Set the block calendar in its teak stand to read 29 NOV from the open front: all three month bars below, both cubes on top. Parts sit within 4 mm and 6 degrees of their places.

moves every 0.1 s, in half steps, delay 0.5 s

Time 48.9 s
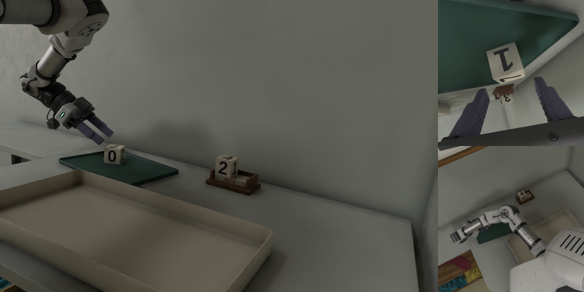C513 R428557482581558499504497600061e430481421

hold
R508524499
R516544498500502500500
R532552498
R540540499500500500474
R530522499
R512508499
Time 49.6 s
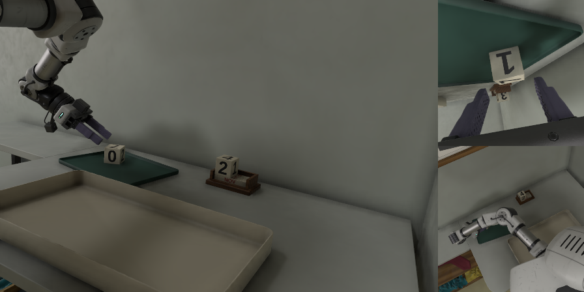C513 R428557482582557498502500600061e429481421

hold
hold
hold
hold
hold
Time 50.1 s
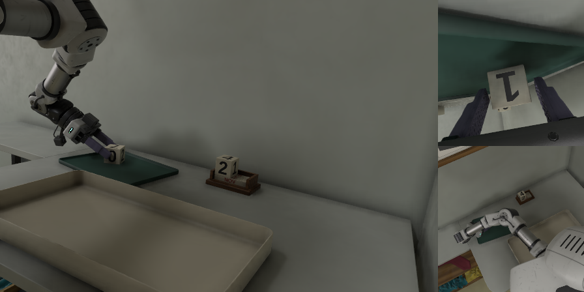C513 R435567482582557497503500600047e432487421

R502484498505502507500
R504470496512504517500
R511464489526508535500
R518472480536514554500
R527480471542520570500
R528488467543524576500
R528496465539528580500
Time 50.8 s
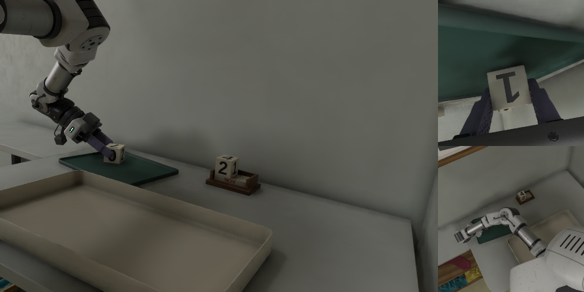C513 R435564481579561499504496600044e436483420

R528502465536528582500
R528506465532530585500
R528508467528530583500
R525512471521528582500
R523516475517524577500
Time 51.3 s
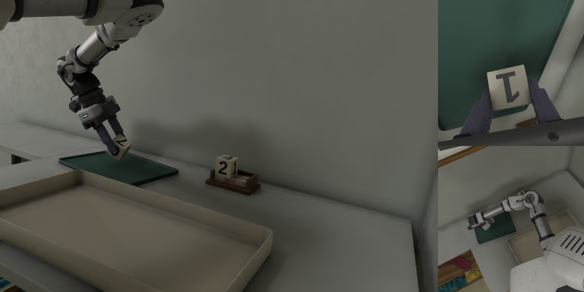C513 R441559474536592516530472591044e469474397

R516518484511520563500
R509516491507514545500
R504512496505506524500
hold
R500500500
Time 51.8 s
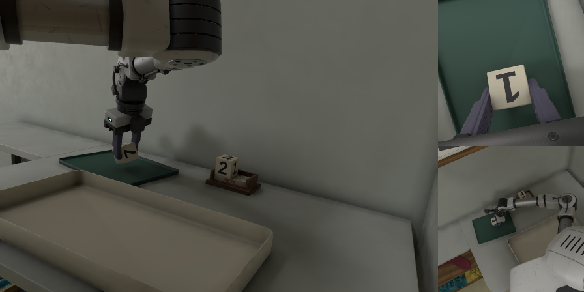C513 R448562466476590536567488574044e492494362

hold
hold
R500506500
R500512500498500500500
R500512500
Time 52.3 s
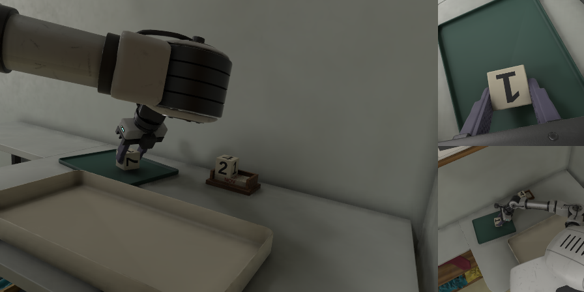C513 R449564465461582542572500569044e494505354

R500510500500500500511
hold
hold
hold
hold
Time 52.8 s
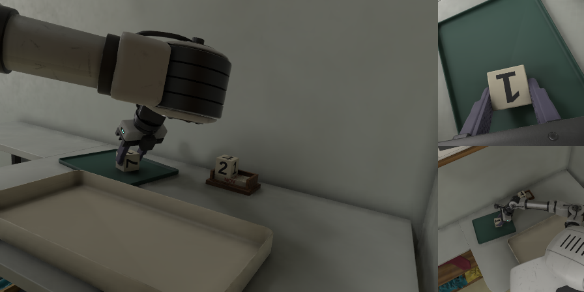C513 R449566465461582541572500569044e494505355

hold
R505480493
R511462489496500496506
R507458493477500478500
R498470500457500457500
R489482511441498440500e441382654
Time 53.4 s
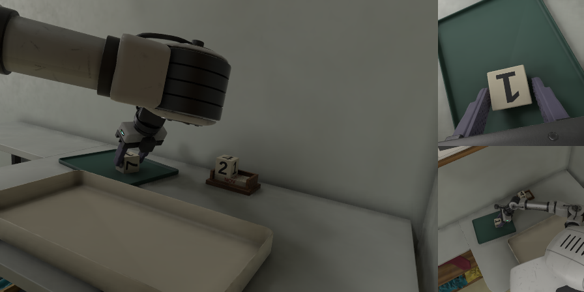C513 R449566465461582541572500569055e494506355

R486486518432500435500
R482490522430500432500
R480492522432500431500
R480494522434500433500
R482496520438500437500
